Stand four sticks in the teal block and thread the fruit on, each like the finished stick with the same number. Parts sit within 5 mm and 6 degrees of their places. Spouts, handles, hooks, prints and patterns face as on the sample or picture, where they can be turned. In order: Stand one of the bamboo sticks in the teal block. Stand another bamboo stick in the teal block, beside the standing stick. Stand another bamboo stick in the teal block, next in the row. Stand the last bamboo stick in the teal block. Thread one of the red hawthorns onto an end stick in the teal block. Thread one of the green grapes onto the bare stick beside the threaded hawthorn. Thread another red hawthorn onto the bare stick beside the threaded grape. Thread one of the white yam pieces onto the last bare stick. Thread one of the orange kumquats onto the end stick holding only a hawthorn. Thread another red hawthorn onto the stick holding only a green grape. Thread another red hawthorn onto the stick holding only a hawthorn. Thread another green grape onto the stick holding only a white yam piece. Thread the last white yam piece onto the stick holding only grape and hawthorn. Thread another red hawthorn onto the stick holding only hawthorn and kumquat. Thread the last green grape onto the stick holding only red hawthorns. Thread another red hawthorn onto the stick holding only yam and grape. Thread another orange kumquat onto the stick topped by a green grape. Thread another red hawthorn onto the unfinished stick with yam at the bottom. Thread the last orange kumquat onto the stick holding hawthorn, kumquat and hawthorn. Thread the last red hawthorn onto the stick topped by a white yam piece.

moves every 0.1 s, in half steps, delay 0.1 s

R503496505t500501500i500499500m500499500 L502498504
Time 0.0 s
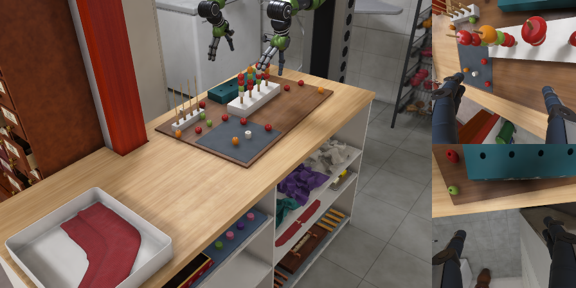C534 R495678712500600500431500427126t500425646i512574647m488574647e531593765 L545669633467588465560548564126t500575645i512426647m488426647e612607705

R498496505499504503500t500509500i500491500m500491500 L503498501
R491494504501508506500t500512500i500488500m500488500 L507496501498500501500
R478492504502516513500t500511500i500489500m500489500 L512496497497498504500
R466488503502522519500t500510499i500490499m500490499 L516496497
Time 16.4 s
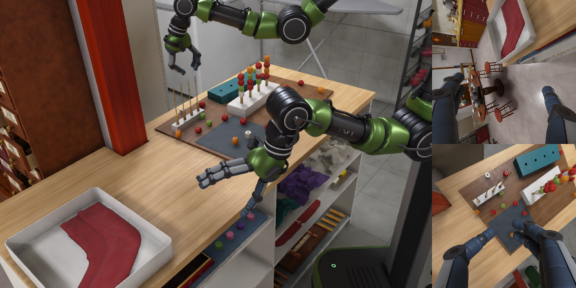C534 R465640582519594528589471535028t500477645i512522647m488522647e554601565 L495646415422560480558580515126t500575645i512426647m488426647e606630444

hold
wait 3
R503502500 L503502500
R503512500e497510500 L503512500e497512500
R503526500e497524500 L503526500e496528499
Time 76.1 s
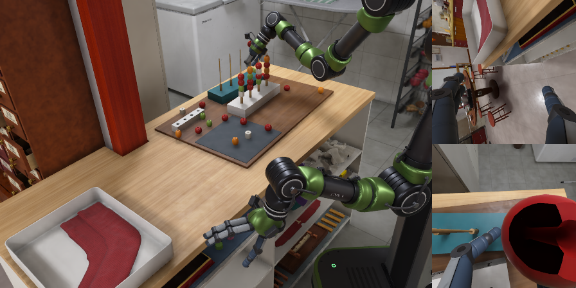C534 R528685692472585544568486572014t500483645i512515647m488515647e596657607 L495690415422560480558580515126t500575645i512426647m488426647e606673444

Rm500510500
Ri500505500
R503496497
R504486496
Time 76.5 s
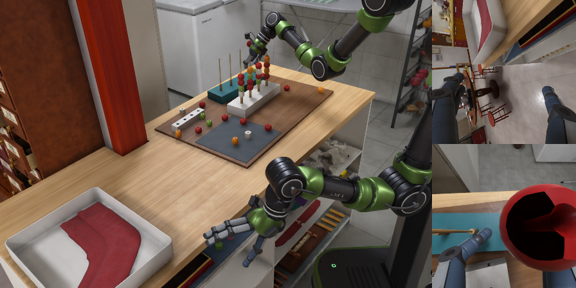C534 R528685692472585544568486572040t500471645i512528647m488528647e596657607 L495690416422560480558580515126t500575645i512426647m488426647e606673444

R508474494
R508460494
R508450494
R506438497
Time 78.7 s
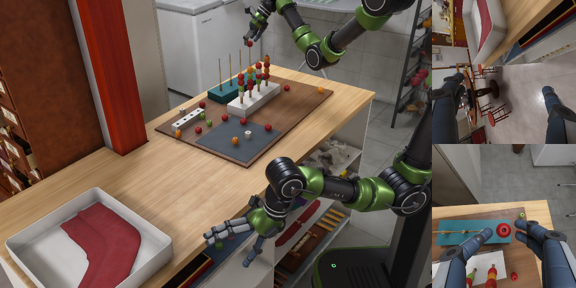C534 R528658692471586542568487572036t500472646i512526647m488526646e592650615 L495690416422560480558580515126t500575645i512426647m488426647e606673444

hold
R503500497
hold
hold
Rt500506499i500495500m500495500
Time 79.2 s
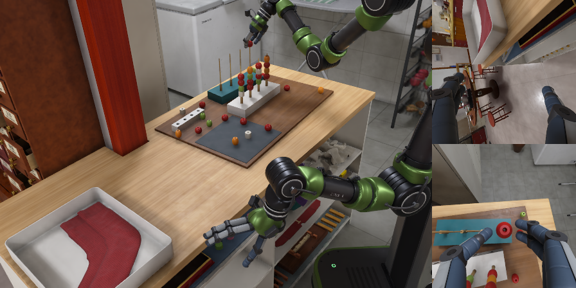C534 R528660692471586542568488572038t500472646i512527646m488527646e593650615 L495690416422560480558580515126t500575645i512426647m488426647e606673444

hold
Rt500506500i500495500m500495500
Rt500505500i500495500m500495500
Rt500505500i500495500m500495500
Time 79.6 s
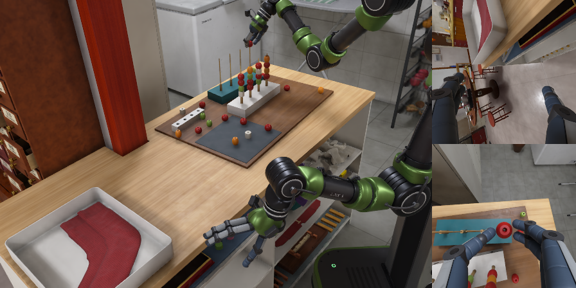C534 R528660692471586542568488572027t500478645i512522646m488522646e593650615 L495690416422560480558580515126t500575645i512426647m488426647e606673444

Rt500505500i500495500m500495500
Rt500501500i500495500m500495500
Rt500502499i500499499m500499499
Rt500505498i500497499m500497499
Rt500509497i500495498m500496498
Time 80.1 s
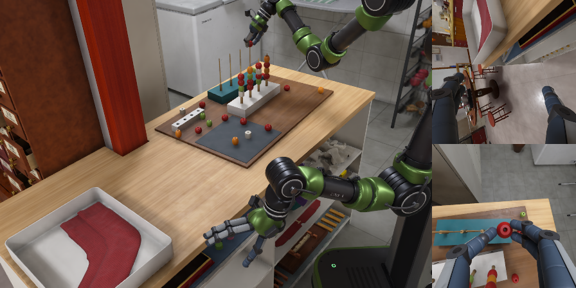C534 R528660692471586542568488572021t500480646i512519647m488518647e593650615 L495690416422560480558580515126t500575645i512426647m488426647e606673444

hold
Ri500494498m500494498
R501496496501500499500
hold
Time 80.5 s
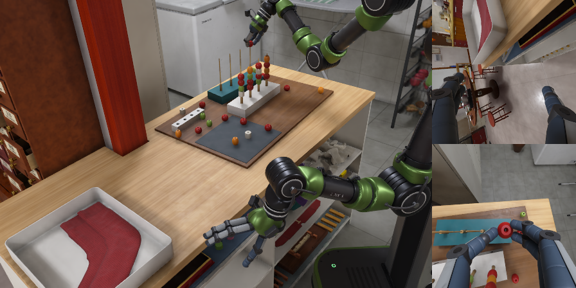C534 R528660692471586542568487572019t500482645i512518646m488518646e593650615 L495690416422560480558580515126t500575645i512426647m488426647e606673444

hold
hold
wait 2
R499496496503498500500
R497498494504498501500
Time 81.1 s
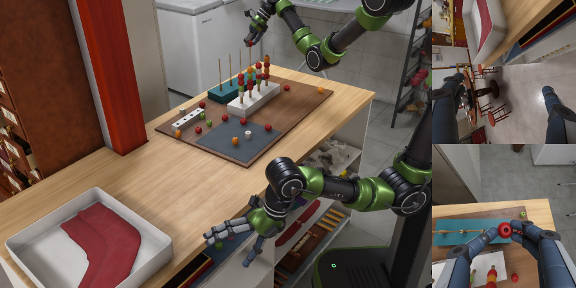C534 R528660692472586542568487572019t500482645i512518646m488518646e593650614 L495690416422560480558580515126t500575645i512426647m488426647e606673444

R497504494
R500510497503500500500
R503516497
R503524497
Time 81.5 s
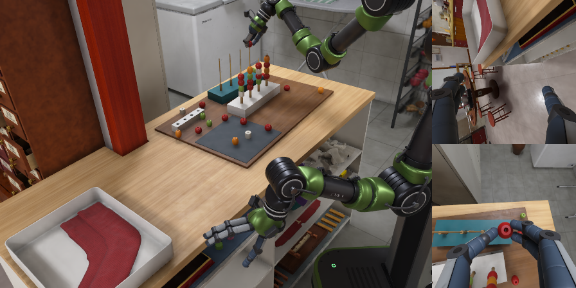C534 R527661691471585544567485572018t500483645i512519646m488518646e593651613 L495690415422560480558580515126t500575645i512426647m488426647e606673444

R504534499
R503544500
R501552501i500492498
R501552501t500504499
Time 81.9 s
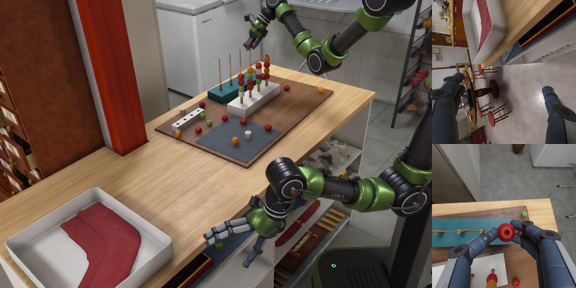C534 R527666691472585544567485572012t500486644i512517646m488514645e593653612 L495690415422560480558580515126t500575645i512426647m488426647e606673444

R503558497t500502500i500497500m500499500
R504562496t500502500i500498500m500498500
R503566497t500500502i500499502m500499502
R503568497t500500502
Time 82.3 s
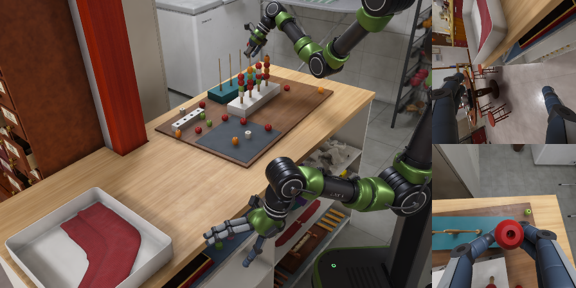C534 R528678691472585544568485572005t500489644i512512645m488512645e595656609 L495690415422560480558580515126t500575645i512426647m488426647e606673444

R501556499t500501502i500498502m500498502
R501534499t500503501i500496501m500496501
Rt500504500i500495500m500495500
Rt500505500i500494500m500494500
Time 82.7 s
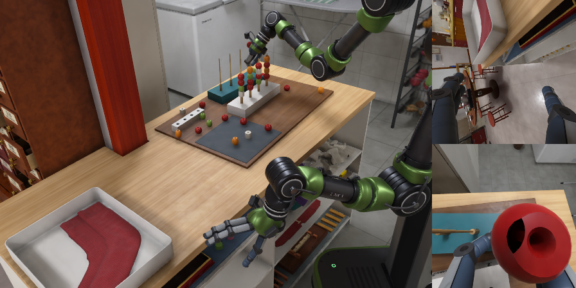C534 R527685692472585544568485572001t500491646i512509647m488509647e596657607 L495690416422560480558580515126t500575645i512426647m488426647e606673444

Rt500502499i500497499m500497499
Rt500505498i500495498m500495498
Rt500508496i500493497m500493497
Rt500507497i500495498m500495498
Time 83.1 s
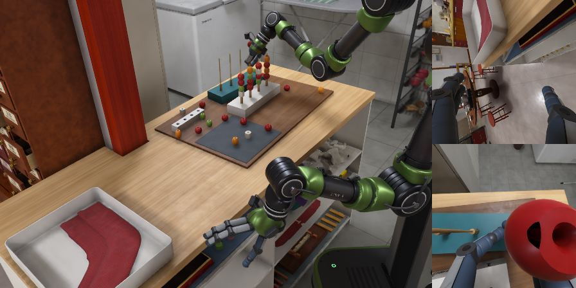C534 R527685692472585544568485572000t500495645i512504646m488505646e596657607 L495690416422560480558580515126t500575645i512426647m488426647e606673444

Rt500498499i500503499m500502499
Rt500484501i500516501m500513500
Rt500476502i500521501m500520501
Rt500479501i500520501m500520501
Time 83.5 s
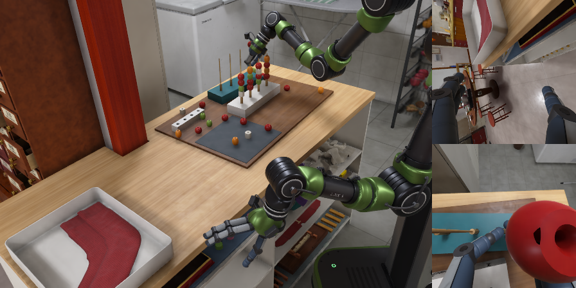C534 R527685692472585544568485572016t500482645i512516647m488515646e596657607 L495690416422560480558580515126t500575645i512426647m488426647e606673444

Ri500513500
Rm500507500
hold
R503496497
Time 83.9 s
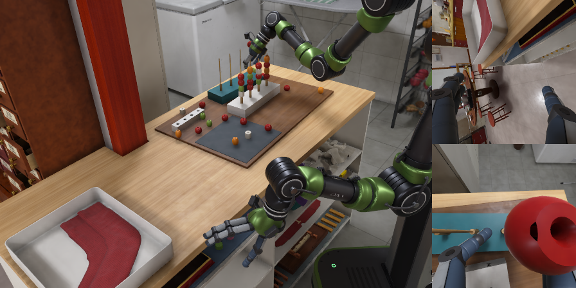C534 R527685692472585544568485572040t500471645i512528647m488528647e596657607 L495690416422560480558580515126t500575645i512426647m488426647e606673444

R506484494
R508472494
R508458494
R507448496
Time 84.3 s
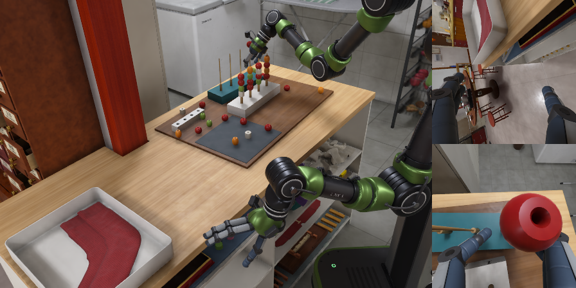C534 R528682691472585544568485572041t500470645i512529647m488528647e596657607 L495690416422560480558580515126t500575645i512426647m488426647e606673444

R506436497
R504426499
R504410499
R503400500
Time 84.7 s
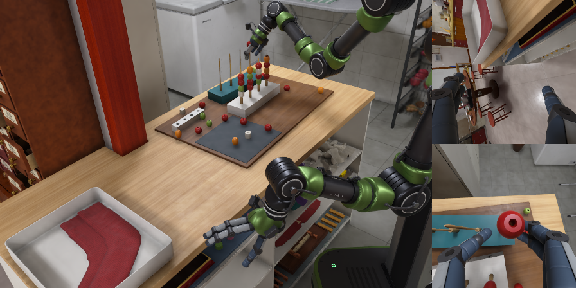C534 R529672691472585544568485572041t500470645i512529647m488528647e596656609 L495690416422560480558580515126t500575645i512426647m488426647e606673444

R501406501
R500422503
R499444504
R499462504
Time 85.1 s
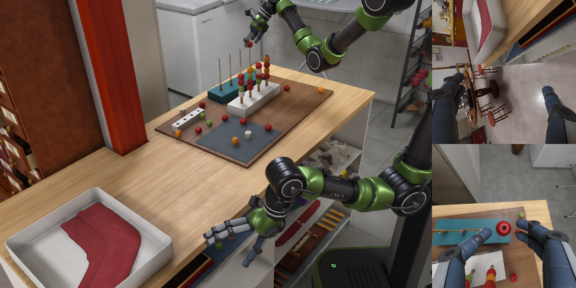C534 R529657692472585544568485572041t500470645i512529647m488528647e592650615 L495690416422560480558580515126t500575645i512426647m488426647e606673444

R499478501
hold
hold
hold
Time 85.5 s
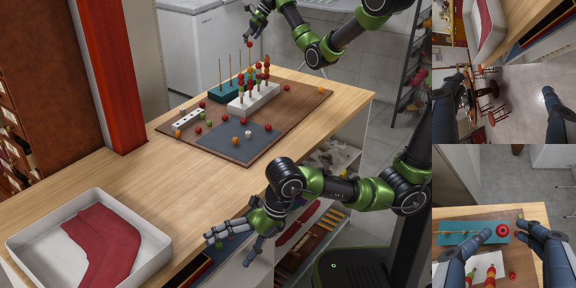C534 R528654692472585544568485572040t500470645i512528647m488528647e592649616 L495690416422560480558580515126t500575645i512426647m488426647e606673444

hold
Ri500499500m500499500
Rt500502500i500498500m500498500
R501504499497500500500t500505499i500496499m500495499
R501514499t500501500i500499500m500499500
R501524499494500500500
R503530497
R503528497497502500500
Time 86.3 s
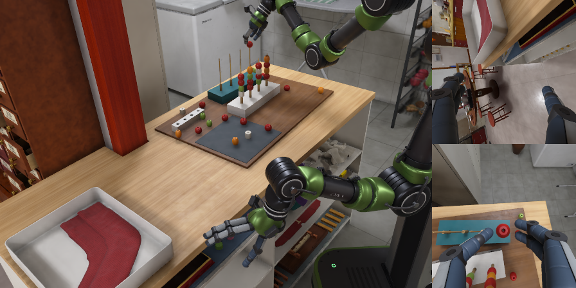C534 R528657692472586542567487573037t500472645i512527646m488526647e592649616 L495690416422560480558580515126t500575645i512426647m488426647e606673444

R503518497
R501508499
R501500499500500500500
hold
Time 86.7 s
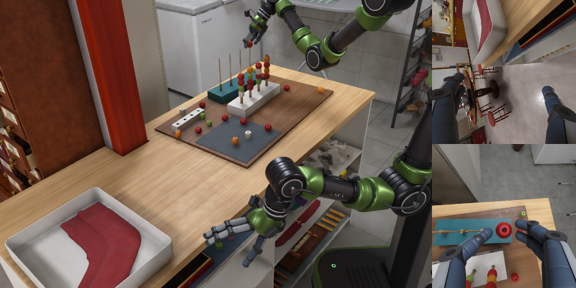C534 R528661692472587542568487572037t500472645i512527647m488526647e593650615 L495690416422560480558580515126t500575645i512426647m488426647e606673444

hold
Rt500504500i500496500m500496500
Ri500495500m500495500
Rt500504500i500495500m500495500
Rt500504500i500495500m500495500
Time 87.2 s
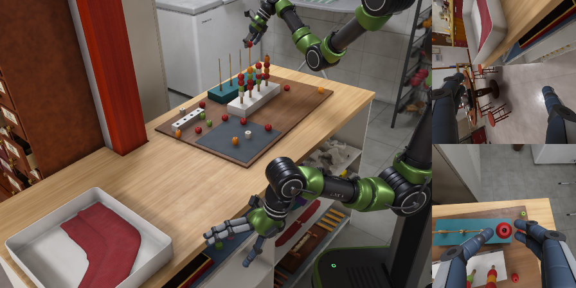C534 R528661692472587541568487572032t500475645i512524647m488524647e593650615 L495690416422560480558580515126t500575645i512426647m488426647e606673444

Rt500504500i500495500m500495500
Rt500504500i500495500m500495500
Rt500504500i500495500m500495500
Rt500499500i500495500m500498500
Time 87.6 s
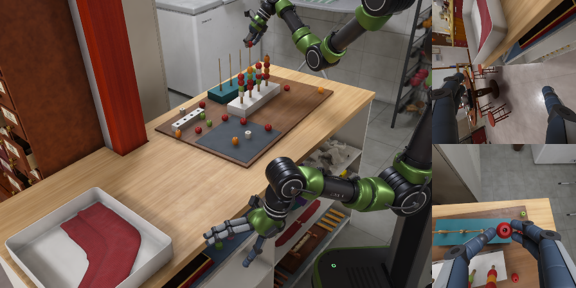C534 R528661692472587541568487572021t500479645i512518647m488518647e593650615 L495690416422560480558580515126t500575645i512426647m488426647e606673444

Rt500502499i500499499m500498499
Rt500506498i500497498m500496498
Rt500507498
hold
R503496497503500500500i500496499m500496499
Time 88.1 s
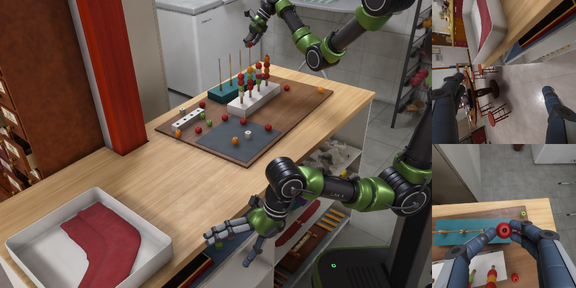C534 R528661692472587541568487572020t500480645i512517646m488517646e593650615 L495690416422560480558580515126t500575645i512426647m488426647e606673444

hold
R501496496504498501500m500495499
Rt500506498
hold
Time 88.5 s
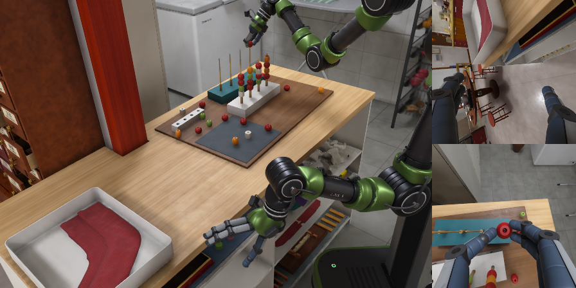C534 R528660692472586543568486572019t500480645i512517646m488517647e593650614 L495690416422560480558580515126t500575645i512426647m488426647e606673444

Ri500496499
Ri500495499
Rt500506498m500494498
hold
Rt500507498
hold
Ri500495498
hold
Rt500507498i500494498m500493498
R503496497
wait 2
R503498497
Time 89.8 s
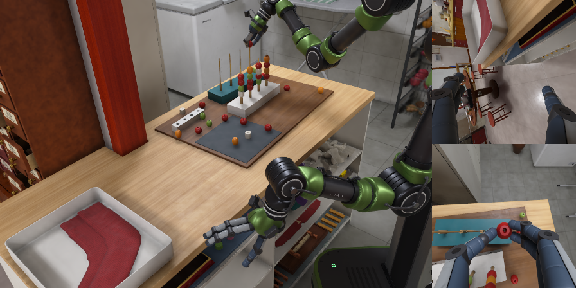C534 R528660692472586543567486573018t500481645i512516646m488516646e593651614 L495690416422560480558580515126t500575645i512426647m488426647e606673444

hold
R501498499
R501500499
R500506497
R500512497
R503520497
R503528497
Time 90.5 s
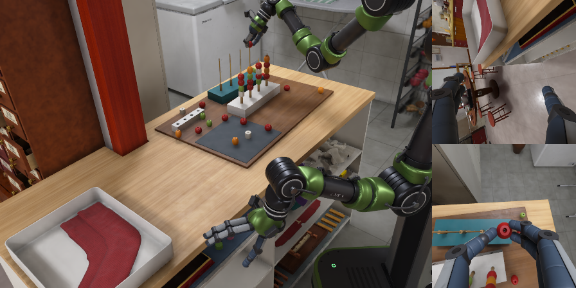C534 R528661692471586543567486573018t500481645i512516646m488516646e593651614 L495690415422560480558580515126t500575645i512426647m488426647e606673444

R501540499
R500550500
R500556500
R503556500i500493498
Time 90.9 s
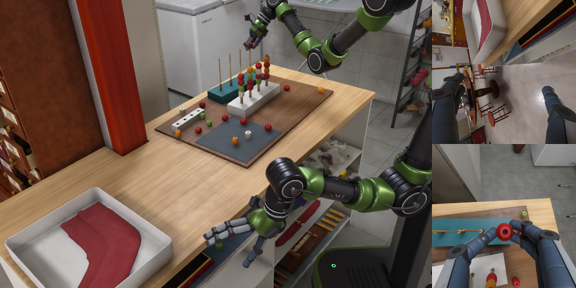C534 R528667692472586543567486573010t500485643i512514646m488511645e594653612 L495690415422560480558580515126t500575645i512426647m488426647e606673444

R506558497t500504499i500496499m500498499
R506564497m500498500
R503568497t500499503i500500502m500499502
R501558499t500499503i500500502
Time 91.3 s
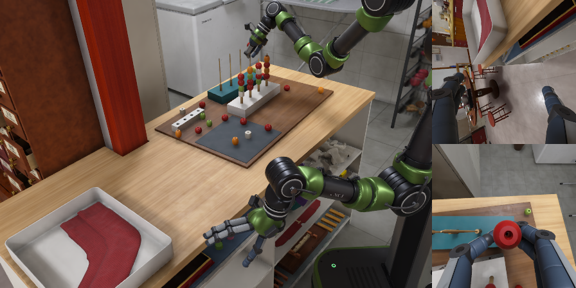C534 R528678692471586543567486573002t500490642i512509644m488509645e596656609 L495690415422560480558580515126t500575645i512426647m488426647e606673444

R501536499i500499502m500498502
Rt500503501i500497501m500496501
Rt500505500i500496500m500495500
Rt500505500i500495500
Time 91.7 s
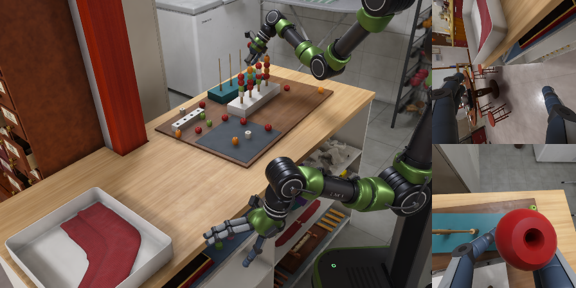C534 R528684692472586543567486573001t500489646i512508647m488507647e596657608 L495690416422560480558580515126t500575645i512426647m488426647e606673444

Rt500503500i500499500m500499500
Rt500498500i500503500m500504500
Rt500488501i500513501m500513501
Rt500480500i500518500m500517500
